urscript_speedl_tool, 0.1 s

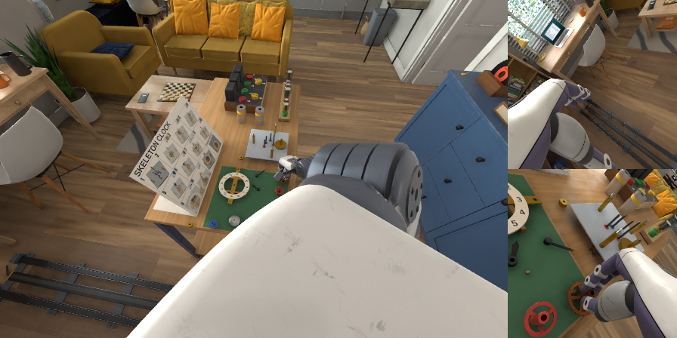R 130 713 465, 0 100 1, -35 -1 93, 3, tips 15 37 124, 24 53 126, 6 56 126, -10 40 61, -21 39 55. L -477 245 113, 0 100 0, 78 0 -62, 96, tips 15 12 123, 21 -106 124, 4 -106 125, -13 -107 122, -28 -104 102. Base. Head -52 55. Camera 767, 0 82 57, 100 0 0

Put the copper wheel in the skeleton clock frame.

speedl(in_tool([0.000, 0.001, -0.039, 0.00, 0.00, 0.00]), a=5) # right
rq_move(255) # right
set_thumb([0.001, 0.012, -0.011]) # right
set_index([0.000, 0.000, 0.000]) # right
set_middle([0.000, 0.000, 0.000]) # right
set_ring([0.001, 0.000, -0.017]) # right
set_little([0.000, 0.000, 0.000]) # right
speedl(in_tool([0.000, 0.000, 0.000, 0.00, 0.00, 0.00]), a=5) # left
rq_move(0) # left
set_thumb([0.000, 0.000, 0.000]) # left
set_index([0.000, 0.000, 0.000]) # left
set_middle([0.000, 0.000, 0.000]) # left
set_ring([0.000, 0.000, 0.000]) # left
set_little([0.000, 0.000, 0.000]) # left
set_base([0.000, 0.000, 0.00])
set_head([0.00, 0.00])
